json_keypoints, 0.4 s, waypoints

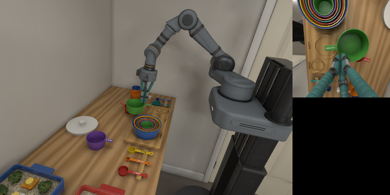R 518 -97 120, 7 8 -99, 67 73 11, 6. Base. Camera 315 812 608, 18 -88 -45, -97 -24 9
{"arm": {"points": [509.4, -106.3, 239.6, 509.2, -106.2, 119.0, 526.5, -87.3, 121.7]}, "base": [0.0, 0.0, 0.000]}

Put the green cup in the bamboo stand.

{"arm": {"points": [453.6, -135.0, 222.3, 453.9, -132.7, 101.9, 465.7, -116.7, 103.9]}}
